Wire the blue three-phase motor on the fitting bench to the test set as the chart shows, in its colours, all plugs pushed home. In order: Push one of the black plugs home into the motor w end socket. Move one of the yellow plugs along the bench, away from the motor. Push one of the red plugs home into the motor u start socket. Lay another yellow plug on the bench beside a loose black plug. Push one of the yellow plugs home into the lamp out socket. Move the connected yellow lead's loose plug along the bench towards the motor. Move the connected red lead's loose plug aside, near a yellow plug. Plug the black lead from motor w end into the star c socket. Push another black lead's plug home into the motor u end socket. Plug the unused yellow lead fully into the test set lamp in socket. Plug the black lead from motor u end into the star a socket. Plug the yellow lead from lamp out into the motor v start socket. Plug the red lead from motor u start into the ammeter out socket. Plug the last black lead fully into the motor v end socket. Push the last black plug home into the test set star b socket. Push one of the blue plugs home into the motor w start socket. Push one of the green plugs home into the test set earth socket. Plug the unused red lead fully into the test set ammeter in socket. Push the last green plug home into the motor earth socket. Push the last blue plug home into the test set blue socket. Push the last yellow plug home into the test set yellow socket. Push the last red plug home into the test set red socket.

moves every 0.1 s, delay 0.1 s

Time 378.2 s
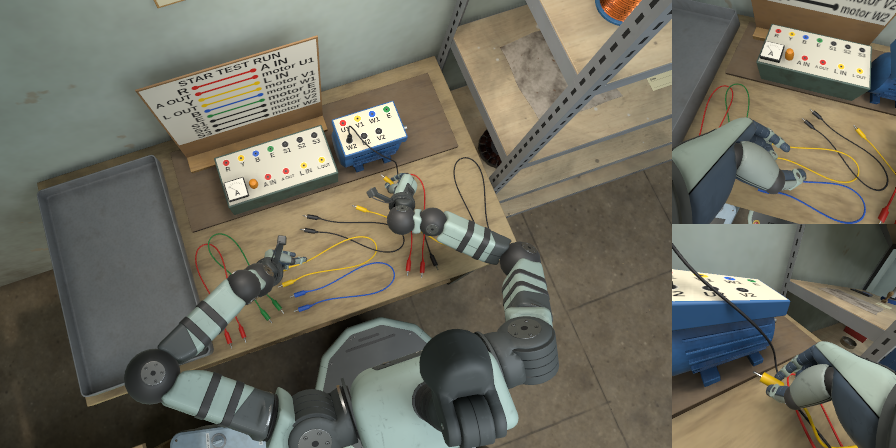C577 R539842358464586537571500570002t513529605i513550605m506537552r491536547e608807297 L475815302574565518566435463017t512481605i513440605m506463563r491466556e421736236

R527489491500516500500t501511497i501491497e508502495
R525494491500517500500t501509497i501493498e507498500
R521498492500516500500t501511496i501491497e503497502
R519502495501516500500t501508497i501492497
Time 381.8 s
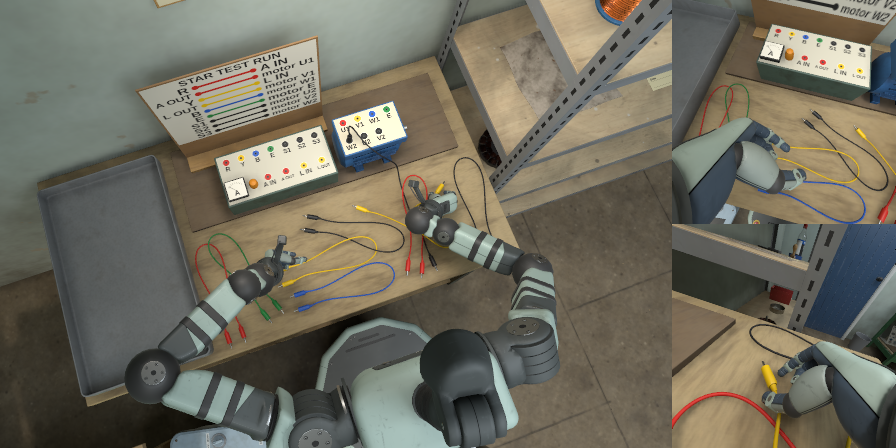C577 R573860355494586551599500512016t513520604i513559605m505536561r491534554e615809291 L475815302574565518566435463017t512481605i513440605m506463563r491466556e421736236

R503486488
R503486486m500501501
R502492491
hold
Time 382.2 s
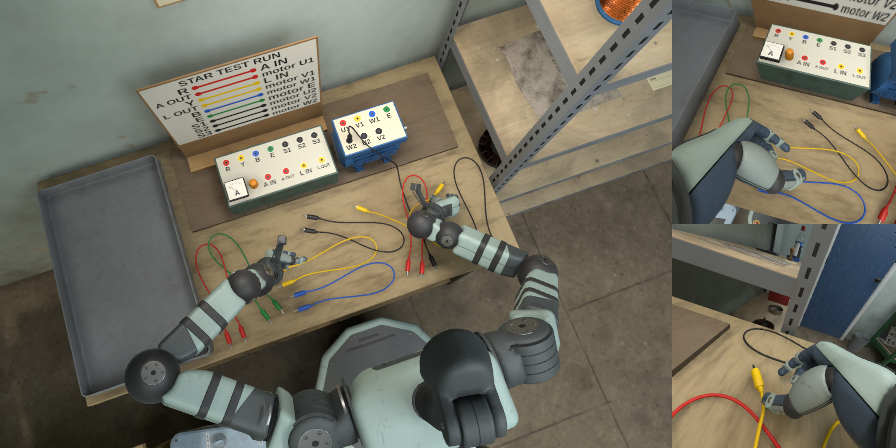C577 R573854351494586551599500512017t512519604i512560605m505536562r491534555e618809290 L475815302574565518566435463017t512481605i513440605m506463563r491466556e421736236

R500500499
hold
hold
hold
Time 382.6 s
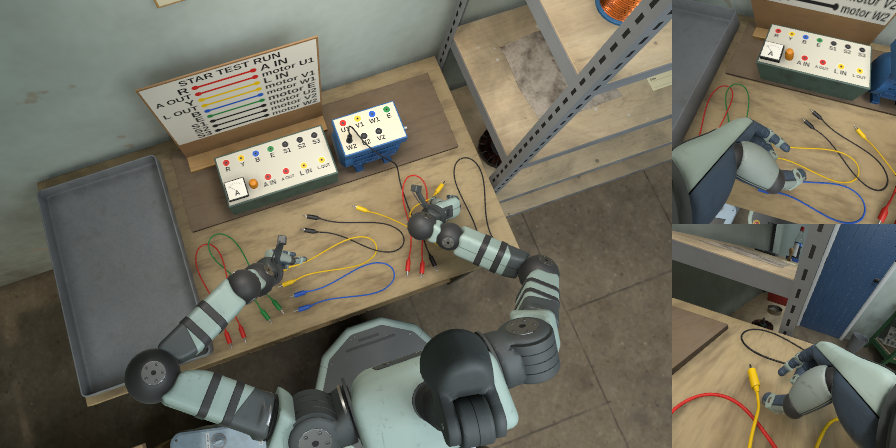C577 R573854350494586551599500512017t512519604i512560605m505537562r491534555e618809290 L475815302574565518566435463017t512481605i513440605m506463563r491466556e421736236

R500497499500496501500
R500495498500492501500
R500494496500488501500
R499493494500484502500
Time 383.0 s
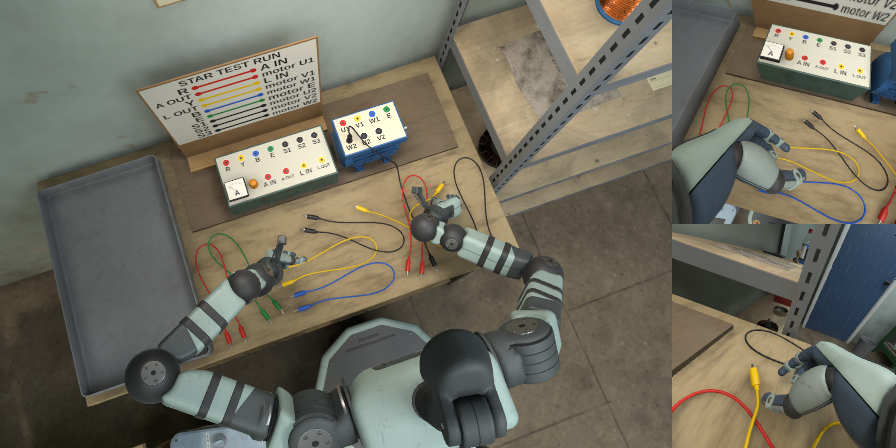C577 R573853350489586550598501520017t512519604i512560605m505537562r491534555e620808290 L475815302574565518566435463017t512481605i513440605m506463563r491466556e421736236

R499492493500482503500
R498493492500482502500
R497495491501481502500
R497496492501481503500
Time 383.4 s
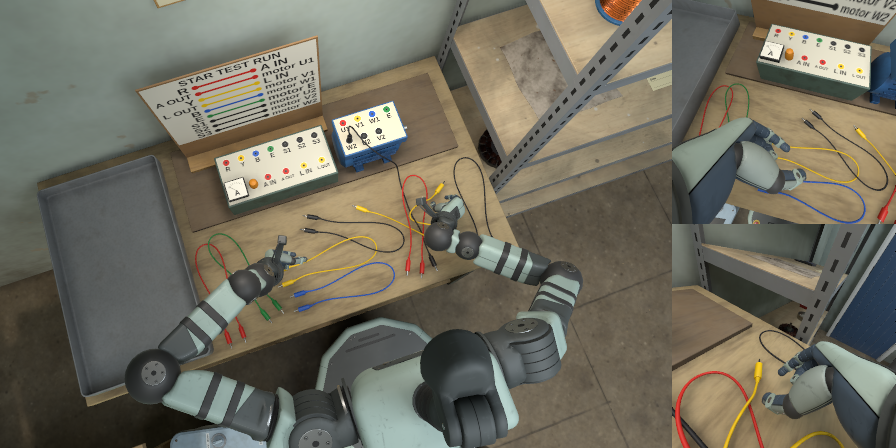C577 R571850347473585545589504545017t512519604i512560605m505537562r491534555e629805286 L475814302574565518566435463017t512481605i513440605m506463563r491466556e421736236

R497496491500482502500
R496496491500482502500
R496496491500482502500e515493487
R496497491500482502500e515490491
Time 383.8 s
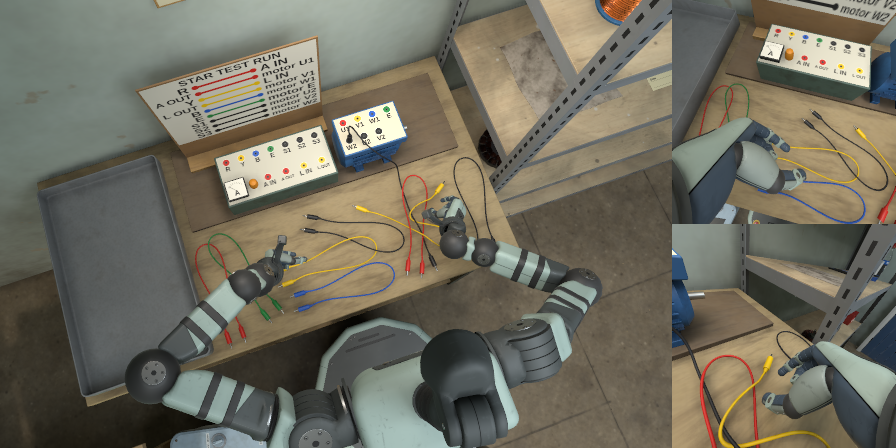C577 R569848343459584536573507568017t512519604i512560605m505537562r491534555e638800281 L475815302574565518566435463017t512481605i513440605m506463563r491466556e421736236

R496498491500482503500e515484497
R496498491500482503500e515478502
R497498491500482502500e514476504
R496498491500482502500e512477504
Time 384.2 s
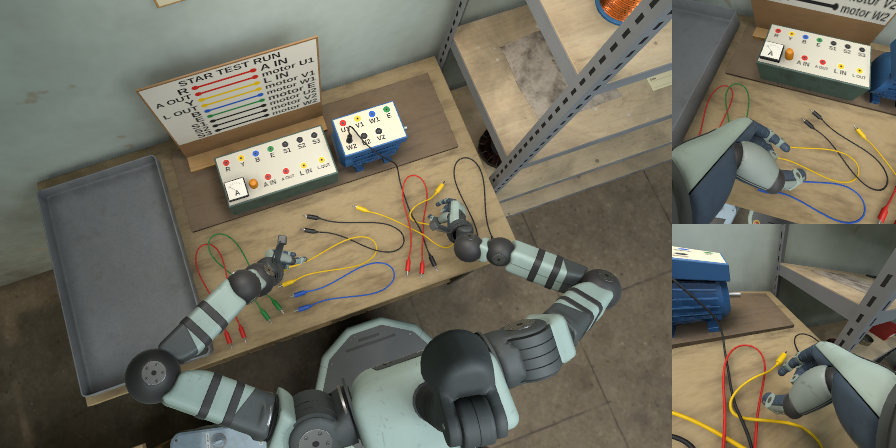C577 R567847339448582523551509585017t512519604i512560605m505537562r491534555e645793280 L475815302574565518566435463017t512481605i513440605m506463563r491466556e421736236

R496499491500482502500e510478504
R496499491500482502500e508479504
R496499491500482502500e506483503
R496498492500482503500
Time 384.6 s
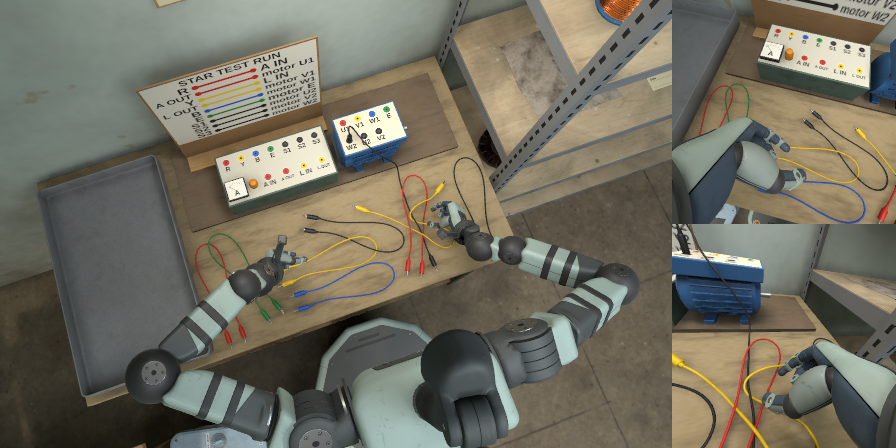C577 R565847335441580507526510596017t512519604i512560605m505537562r491534555e649783281 L475814302574565518566435463017t512481605i513440605m506463563r491466556e421736236

R496499492500482503500
R495499492500482502500
R495499492500482502500
R495500491500482502500
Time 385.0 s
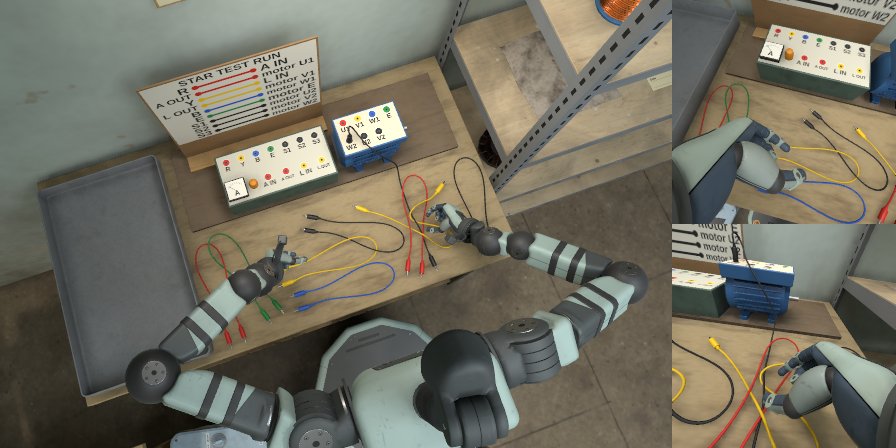C577 R562847332438578490498511599017t512519604i512560605m505537562r491534555e651779281 L475815302574565518566435463017t512481605i513440605m506463563r491466556e421736236

R495500491500482502500
R495501492500482502500
R494500492500482503500
R494500491500482503500
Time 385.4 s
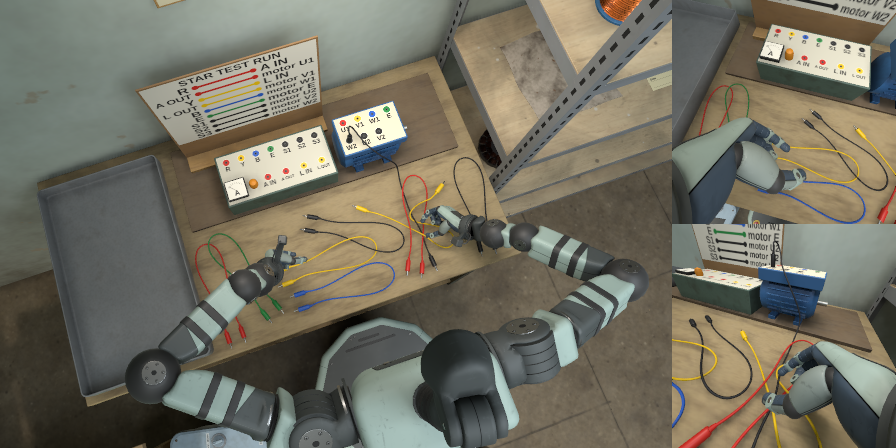C577 R560847328441576473470510595017t512519604i512560605m505537562r491534555e651778282 L475815302574565518566435463017t512481605i513440605m506463563r491466556e421736236

R494501491500482502500
R494501492500482502500
R494501492500482502500e491510508
R494501491501481502500e489511509
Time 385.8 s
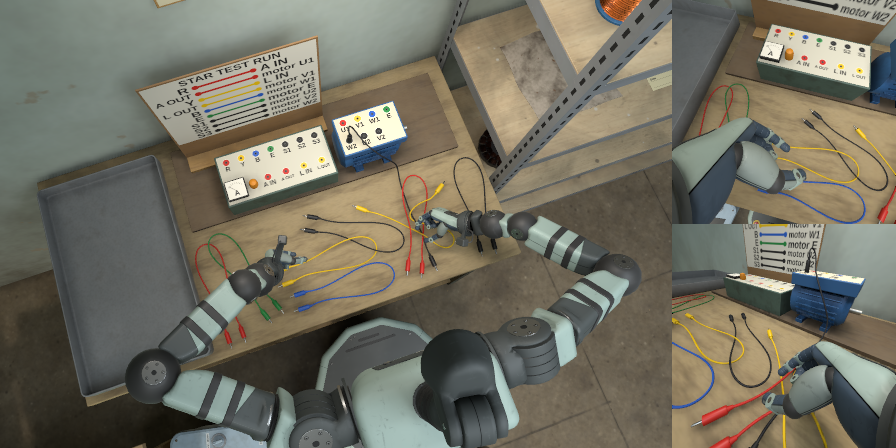C577 R558847324447574458445509583017t512519604i512560605m505537562r491534555e648779285 L475815302574565518566435463017t512481605i513440605m506463563r491466556e421736236

R495502491501481502500
R494502492500482502500
R494503492500482501500
R494503492500482502500
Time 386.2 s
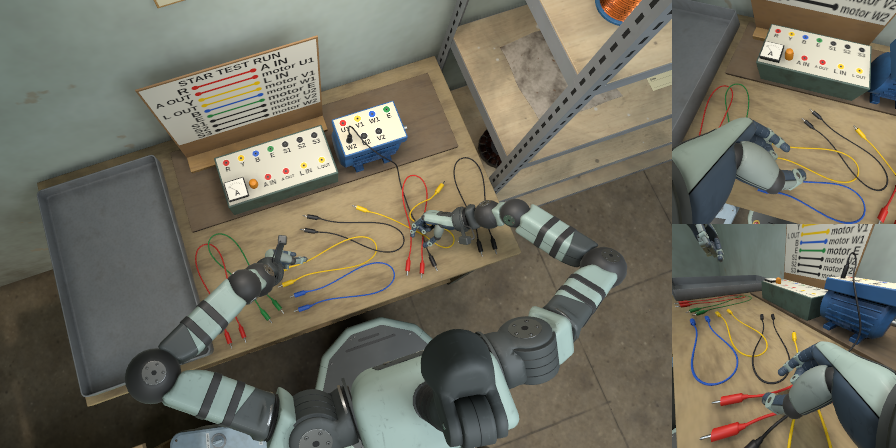C577 R555849320459572445424506565017t512519604i512560605m505537562r491534555e643783290 L475815302574565518566435463017t512481605i513440605m506463563r491466556e421736236

R494504492500482502500
R494504491500482502500
R494504492500482502500
R495505493500482502500
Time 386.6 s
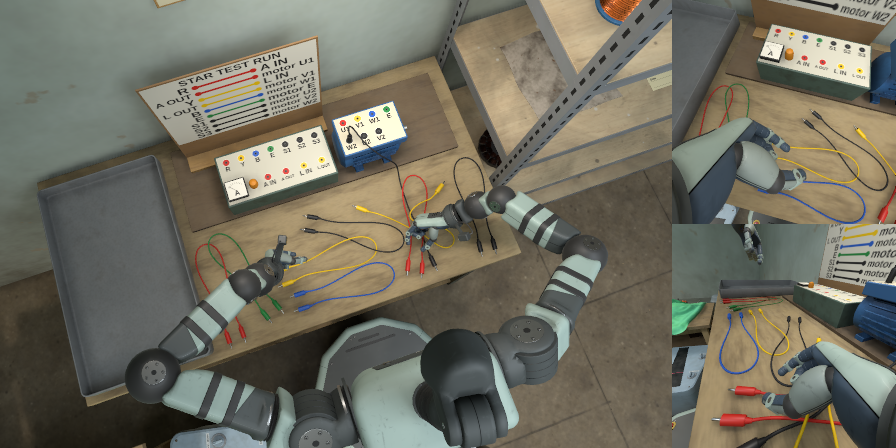C577 R553850316473571435409503542017t512519604i512560605m505537562r491534555e635785297 L475815302574565518566435463017t512481605i513440605m506463563r491466556e421736236

R495506494500484501500
R496506495501486501500e474504515
R497506496501489501500
R499506497500493501500
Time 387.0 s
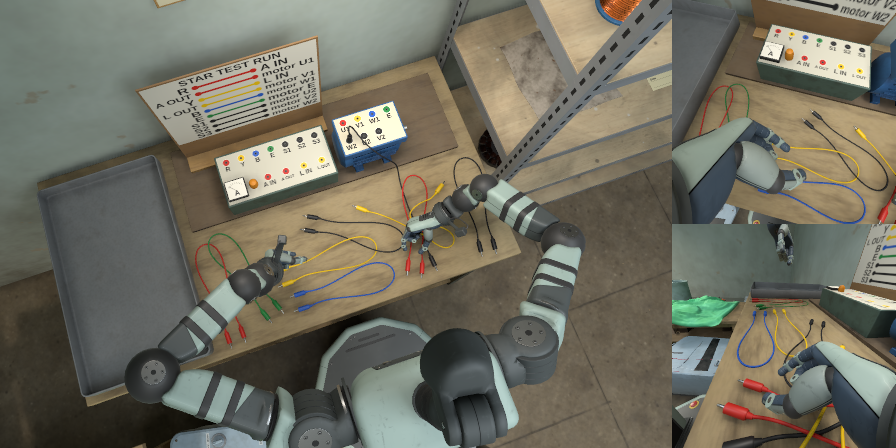C577 R552853314487571431402500519017t512519604i512560605m505537562r491534555e625786304 L475815302574565518566435463017t512481605i513440605m506463563r491466556e421736236

R500504498500496500500
hold
R500499499500500500500
hold
hold
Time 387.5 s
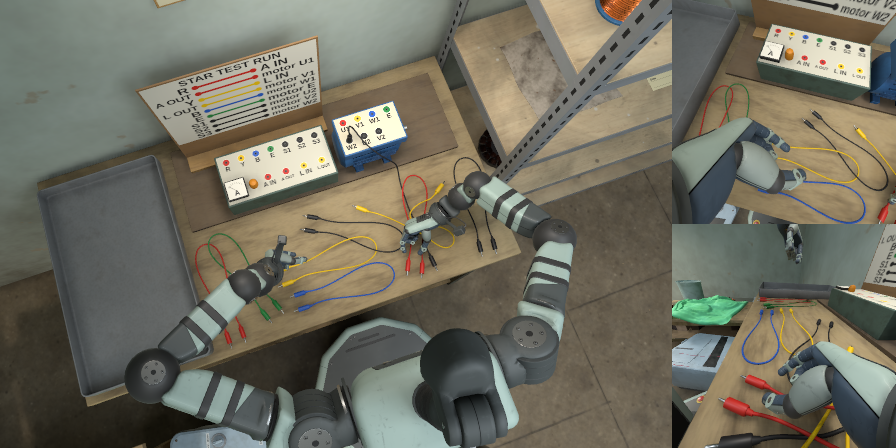C577 R551855314490571430401500514017t512519604i512560605m505537562r491534555e620787306 L475815302574565518566435463017t512481605i513440605m506463563r491466556e421736236

hold
R499501494t500503500i500497500
R497502490500501500500
R495503487t501509498i501491498m500500498r500500498
R495505487500501500500t500501500i500498500m499500500r501500500
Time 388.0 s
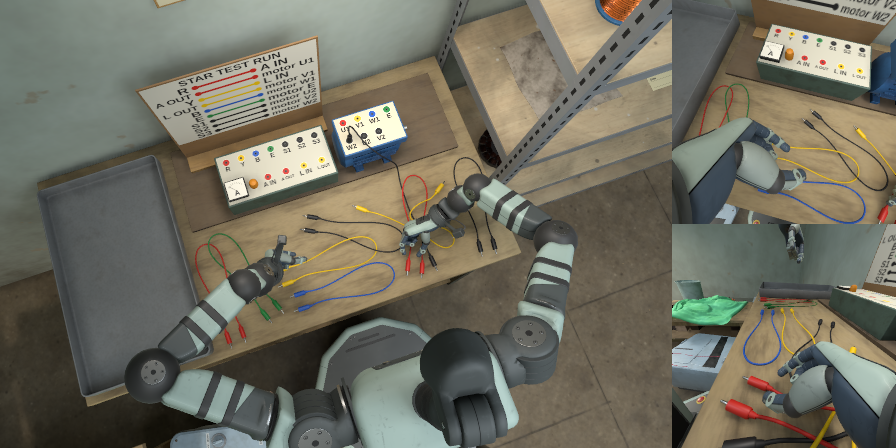C577 R551855312490571430401500515014t512521604i513559605m505537562r491534555e621788306 L475815302574565518566435463017t512481605i513440605m506463563r491466556e421736236

R496507489t501504499i501495499m500500499
R497509492t500497501i500503501m500500501r500500501
R499509494
R500507496i499503501
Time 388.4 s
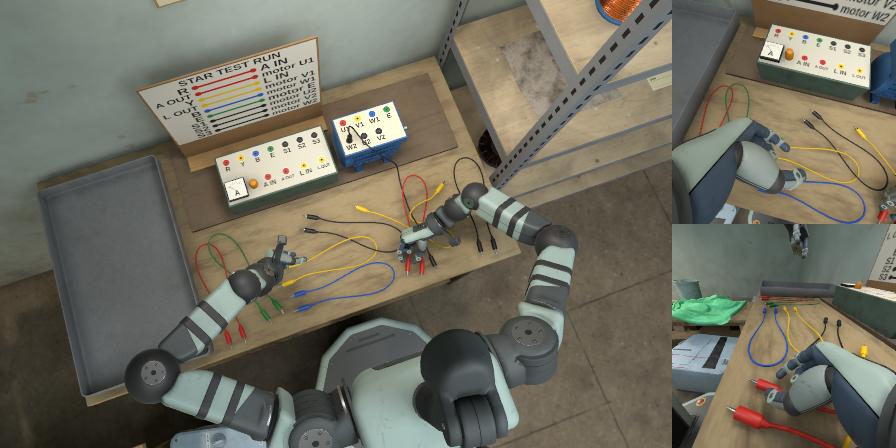C577 R549858307489571430401500516008t513524603i513554605m505537562r492534555e622790304 L475815302574565518566435463017t512481605i513440605m506463563r491466556e421736236

R500504498
hold
hold
Rt498499500
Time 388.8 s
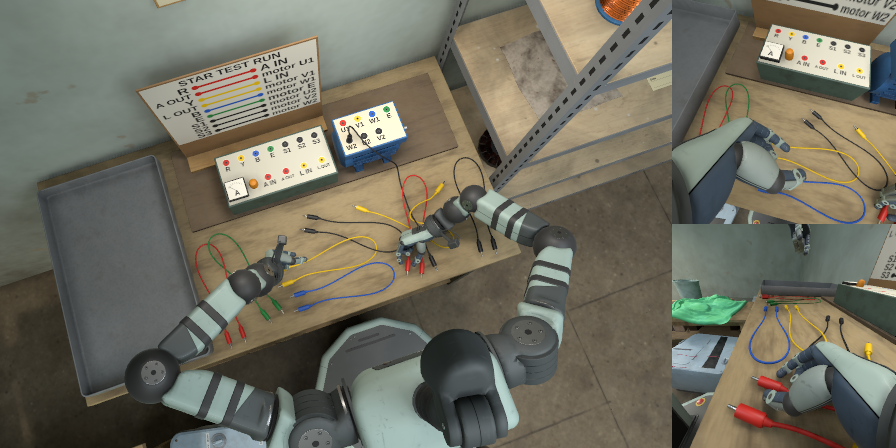C577 R548860307489571430401500516012t514522604i513556605m505537562r492534555e622791304 L475815302574565518566435463017t512481605i513440605m506463563r491466556e421736236

Rt498501500i499499500
Rt499504500i500495500
hold
Rt499505500i500494500
Rt499504500i500493500
R502502498t499504500i500493499
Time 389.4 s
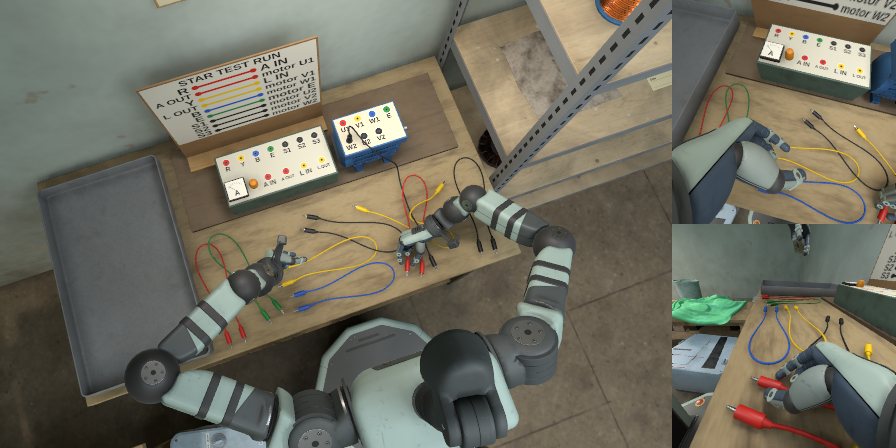C577 R548860307489571430401500516008t514525604i513554606m505537562r492534555e621791304 L475815302574565518566435463017t512481605i513440605m506463563r491466556e421736236

Rt499504500i501492499
Rt499500500i501493499
Rt499507498i501491497m500500499
Rt500514495i502484493m500500497r500500498
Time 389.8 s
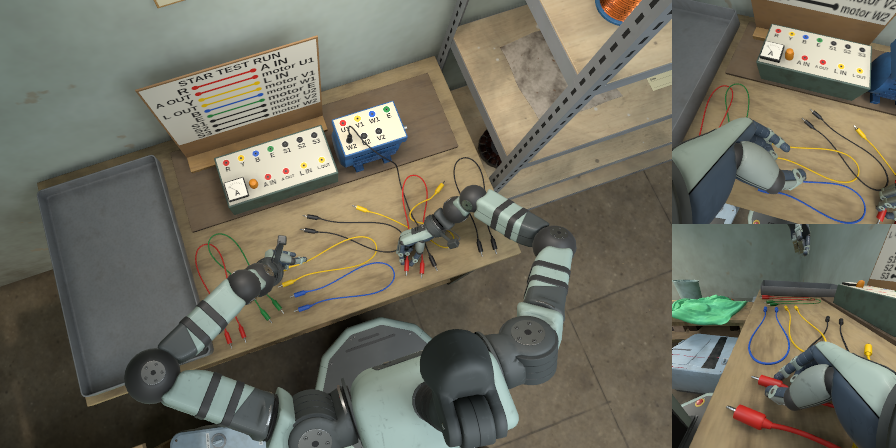C577 R548860307489571430401500516003t514528605i513549606m505537562r492534555e621791304 L475815302574565518566435463017t512481605i513440605m506463563r491466556e421736236

Rt501520492i504479490
Rm500500497r500500497
Rt501520492m500500497
Rr500500498
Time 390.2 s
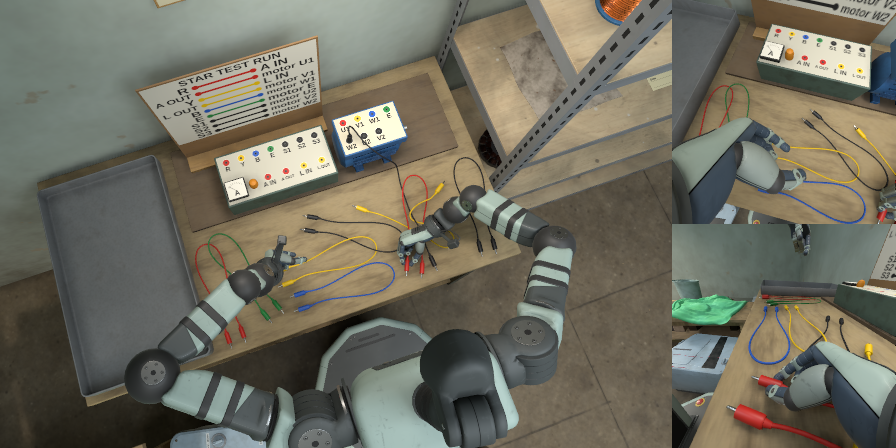C577 R548860307489571430401500516001t514529604i513548605m505537559r492534553e621791304 L475815302574565518566435463017t512481605i513440605m506463563r491466556e421736236

hold
Rt501519492m500500497r500500498
hold
R502500499r500500498
R502491498502500500500m500500498r500501498
R502478498504500500500
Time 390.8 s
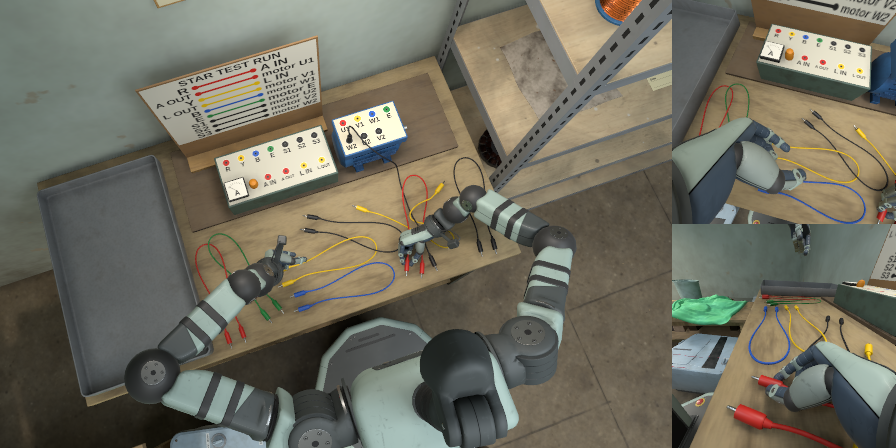C577 R548860307489571430401500516001t514529604i513548605m505537555r492534550e622791304 L475815302574565518566435463017t512481605i513440605m506463563r491466556e421736236

R501461498508499500500t500513496i502486495m500501498r500501498e519485498
R500450499512498500500t500511497i502488496e522479497
R499446500514498500500t500510497i502489496r500501499e519477498
R497447502514497500500t501512496i502487495r500501499
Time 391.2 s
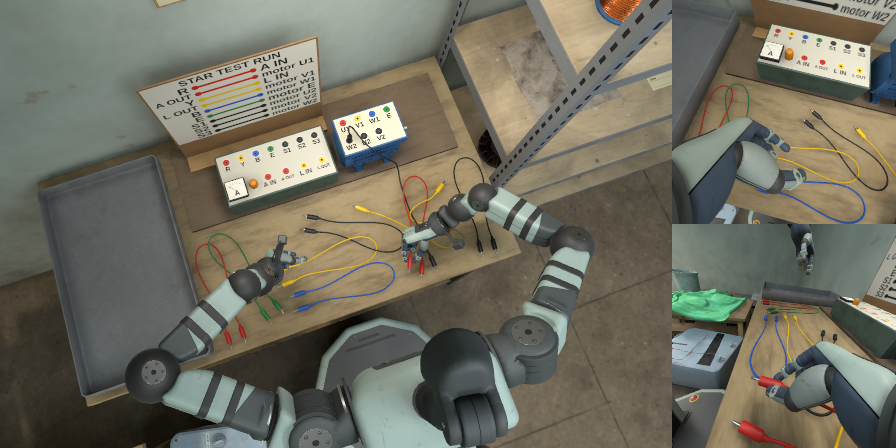C577 R549845307490578439401498514002t513528604i513548606m505538553r492535548e630784302 L475815302574565518566435463017t512481605i513440605m506463563r491466556e421736236

R496448505514497500500t501515495i502486494
R494449510514497501500t502517494i503484493
R491452515514497501500t502518493i503482492e494483510
R488453519514498500500t502520492i504481492
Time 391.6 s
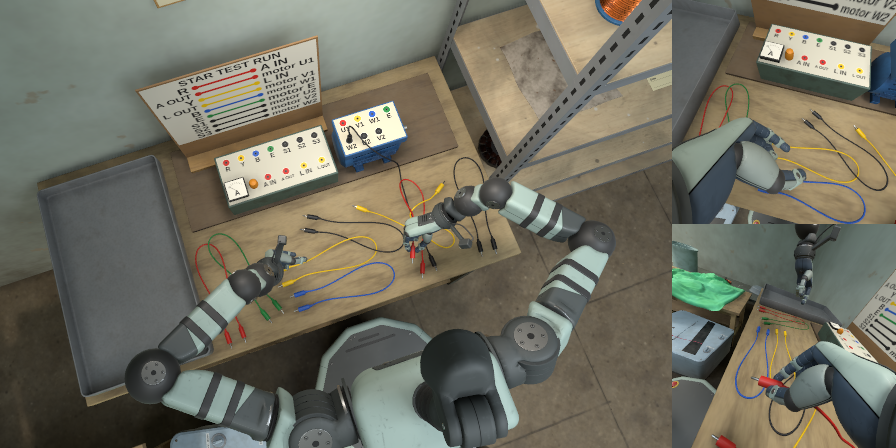C577 R547823311492590457401495509002t513528604i513547605m505538553r491536547e635773303 L475815302574565518566435463017t512481605i513440605m506463563r491466556e421736236

R486456523514498500500t502517493i502483493
R484459527514497500500t502511497i500489496
R482464530514497500500t502508498i502490497e477475517
R481467533514497500500e476472514
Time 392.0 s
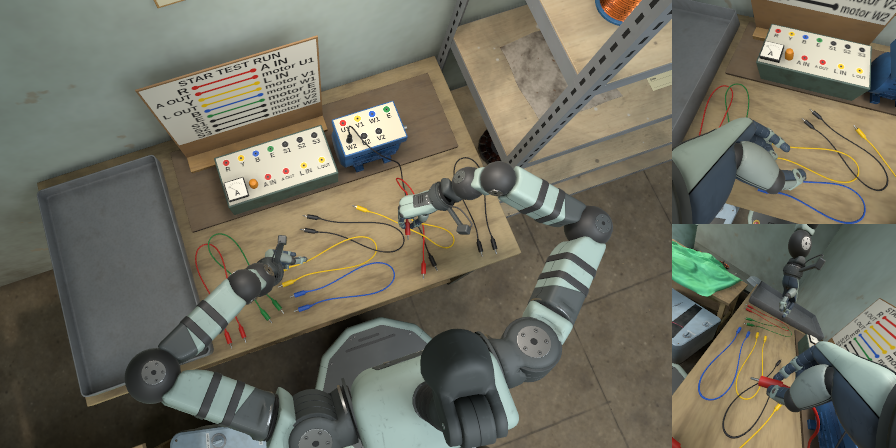C577 R541804322493597477400494505002t513529604i514548606m505538553r491536547e628765309 L475815302574565518566435463017t512481605i513440605m506463563r491466556e421736236

R481470535514497500500t502510497i501489496e476471514
R480473537515498501500i501490496e474473510
R479476539515498501500t502513495i502488495e472479510
R478479539515498500500t502515495i502486495
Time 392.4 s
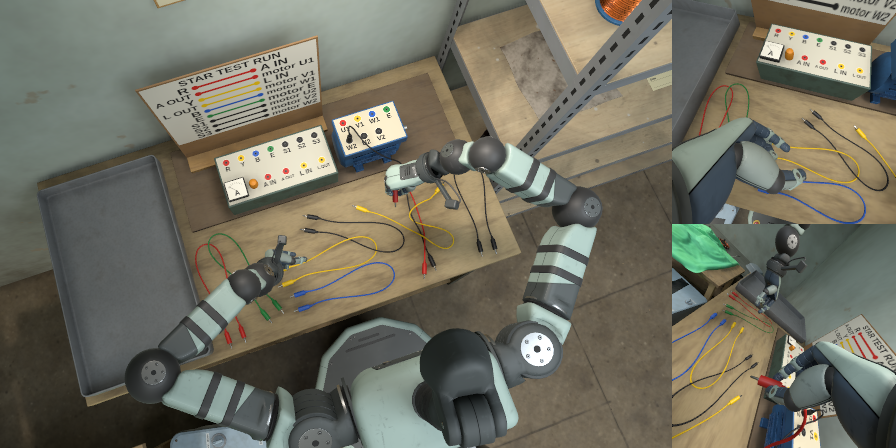C577 R532791339493600498400493499003t514528604i514547606m505538553r491536547e618753315 L475815302574565518566435463017t512481605i513440605m506463563r491466556e421736236

R477482540515497500500t501517494i502484494
R477485541515497501500t502518493i503482492
R477489542515498501500t502520492i504480491
R477492542515498500500
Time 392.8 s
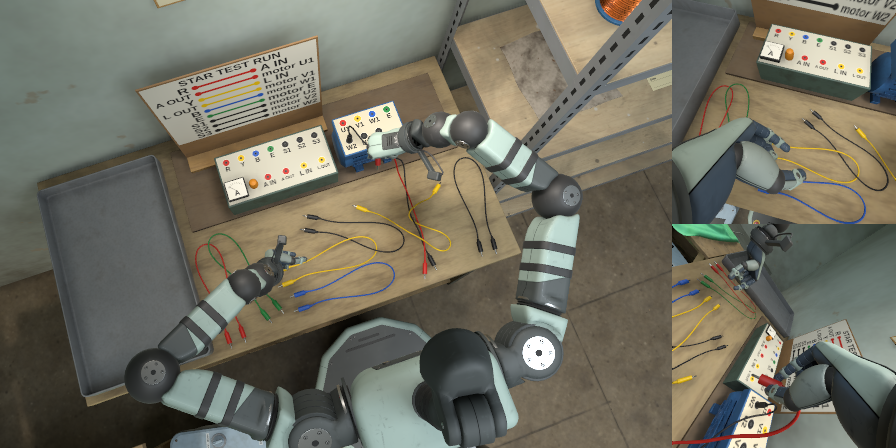C577 R522783358492598519400493493002t514529604i513548606m505538553r491536547e605744318 L475815302574565518566435463017t512481605i513440605m506463563r491466556e421736236

R477497542515498500500e463495502
R477503542515498501500e459501502
R478513542515497501500
R480522538515497501500
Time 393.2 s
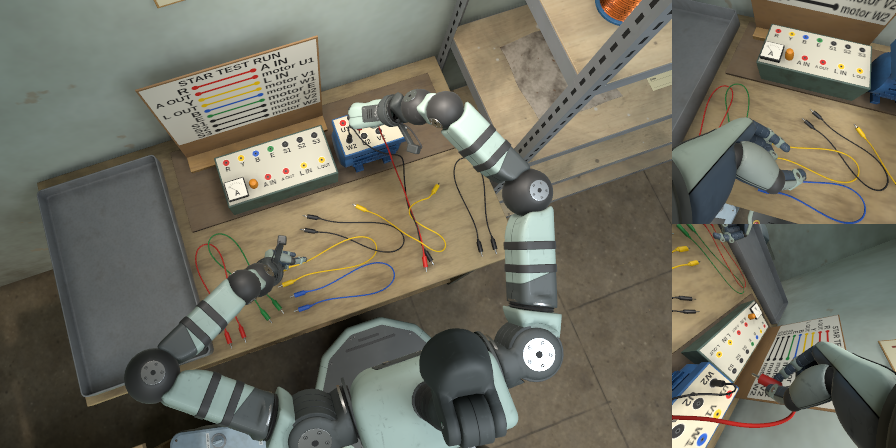C577 R511782378491591540401495488001t515529604i513547606m505538553r491536547e588741319 L475815302574565518566435463017t512481605i513440605m506463563r491466556e421736236

R484534529515498501500
R489543520515498501500
R495546510514498501500
R500544503512498501500
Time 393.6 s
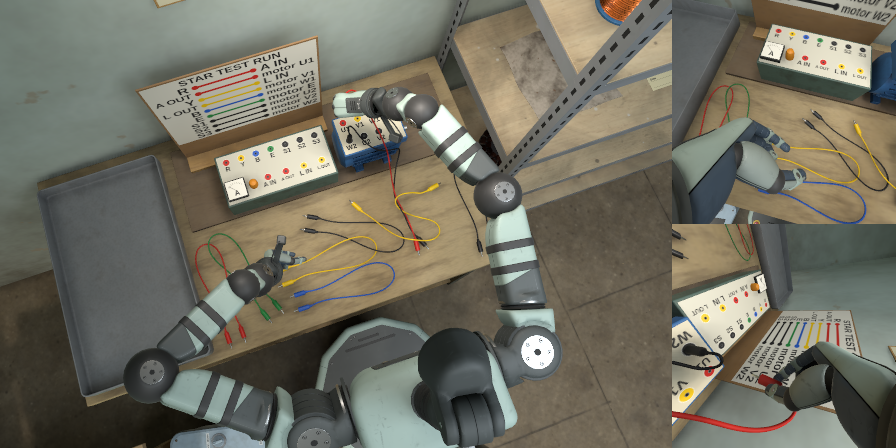C577 R504795392489581558401498484001t515529604i513547606m505538553r491536547e579749320 L475815302574565518566435463017t512481605i513440605m506463563r491466556e421736236

R502535499509498501500t500517494i503484493
R501524497506499501500t499511496i502489496
R500513497t499509497i502491497
hold
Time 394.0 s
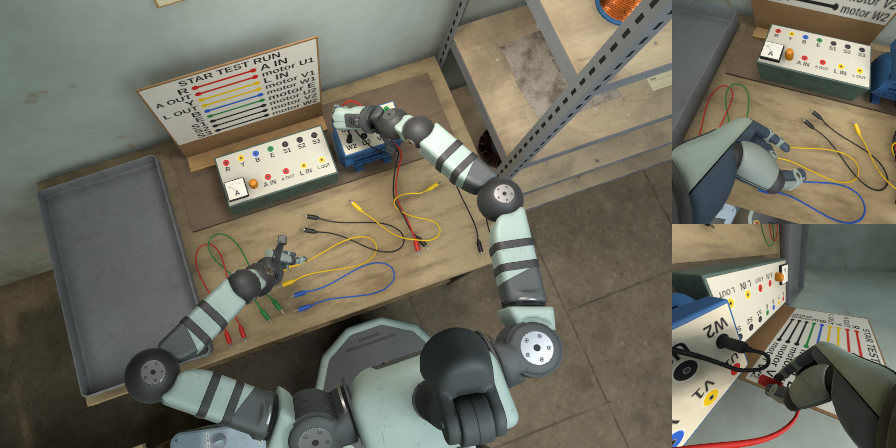C577 R503810394487572569402500481002t514529604i513548606m505538553r491536547e583759321 L475815302574565518566435463017t512481605i513440605m506463563r491466556e421736236

hold
hold
hold
hold
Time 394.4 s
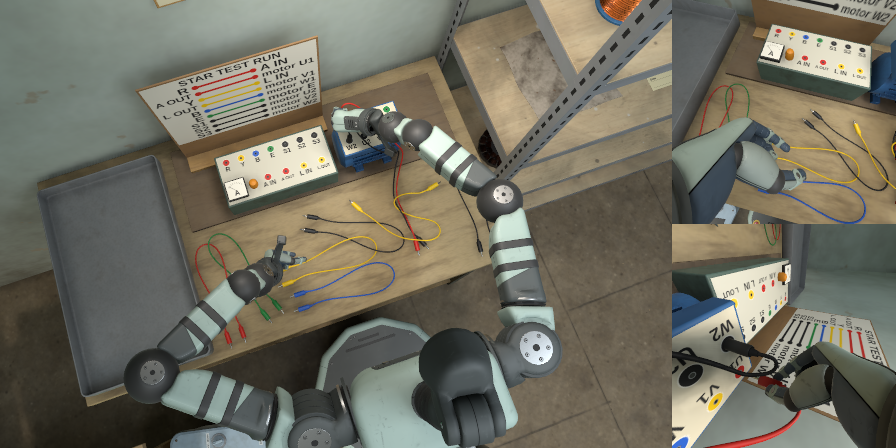C577 R503811394487571569402500481002t514528604i514548606m505538553r491536547e583760320 L475815302574565518566435463017t512481605i513440605m506463563r491466556e421736236

hold
R502499498
hold
R502499499
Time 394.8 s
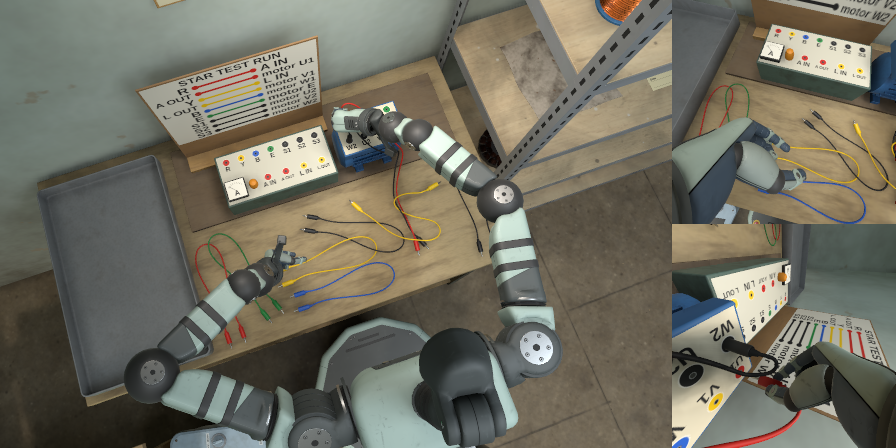C577 R503811394487571569402500481002t514528604i514548606m505538553r491536547e584760320 L475815302574565518566435463017t512481605i513440605m506463563r491466556e421736236

hold
hold
R501503498501500500500
R501506498
